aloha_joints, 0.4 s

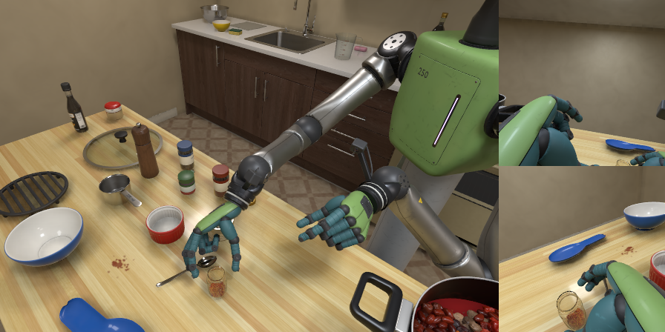R joints 50 -2 -49 68 28 -46 71, 671 176 53, 5 74 -67, 100 -8 -1, 66, tips 15 6 125, 24 87 126, 6 88 125, -10 40 66, -22 40 59. L joints 2 13 -24 136 -52 -70 89, 505 209 170, 89 -5 -46, -33 -77 -55, 46, tips 15 -5 125, 16 -89 126, 6 -43 74, -10 -40 66, -22 -39 60. Camera 694 518 581, -20 -76 -61, -97 23 2
[0.030, 0.230, -0.425, 2.378, -0.900, -1.219, 1.553, 0.48, 0.015, -0.005, 0.125, 0.016, -0.089, 0.126, 0.006, -0.043, 0.074, -0.010, -0.040, 0.066, -0.022, -0.039, 0.060, 0.868, -0.029, -0.862, 1.180, 0.483, -0.808, 1.238, 0.69, 0.015, 0.006, 0.125, 0.024, 0.087, 0.126, 0.006, 0.088, 0.125, -0.010, 0.040, 0.066, -0.022, 0.040, 0.059]

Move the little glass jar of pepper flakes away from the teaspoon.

[0.030, 0.230, -0.425, 2.378, -0.900, -1.219, 1.553, 0.48, 0.015, -0.005, 0.125, 0.016, -0.088, 0.125, 0.006, -0.044, 0.075, -0.010, -0.040, 0.066, -0.021, -0.039, 0.059, 0.883, -0.036, -0.896, 1.150, 0.483, -0.781, 1.265, 0.66, 0.015, 0.008, 0.125, 0.024, 0.085, 0.126, 0.006, 0.085, 0.125, -0.010, 0.041, 0.066, -0.022, 0.040, 0.060]
